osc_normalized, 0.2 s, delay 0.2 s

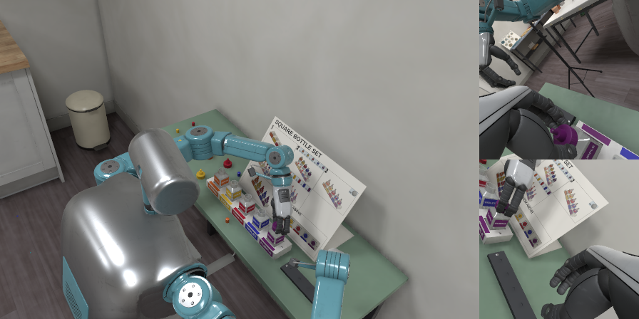R 439 -341 153, -1 0 -100, 92 39 -1, 25, tips 15 27 124, 24 67 125, 6 66 125. L 477 -104 106, 0 0 -100, 38 92 0, 25, tips 15 -27 124, 23 -67 125, 6 -67 124. Base. Camera -148 -657 1092, 47 58 -66, 81 -59 6

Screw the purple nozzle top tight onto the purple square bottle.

[0.000, 0.000, 0.000, 0.000, 0.000, 0.000, 0.48, 0.000, 0.000, 0.000, 0.000, 0.000, 0.000, 0.000, 0.000, 0.000, 0.004, 0.000, -0.002, -0.010, -0.006, -0.397, 0.80, 0.000, 0.000, 0.000, 0.000, 0.000, 0.000, 0.000, 0.000, 0.000, 0.000, 0.000, 0.000]
